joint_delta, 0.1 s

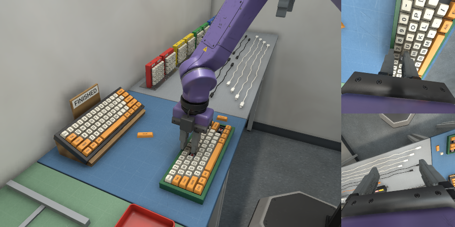R joints 145 31 70 114 105 101 -139, 351 -60 1146, 0 0 -100, 0 100 0, 94. L joints 134 0 -27 111 48 -34 51, 434 414 863, 4 4 -100, -99 -12 -4, 22. Torso joints 742. Camera 196 877 1320, 45 -69 -56, -84 -54 0

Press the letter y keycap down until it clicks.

R503503501503500501500500 L522487495488481460499501
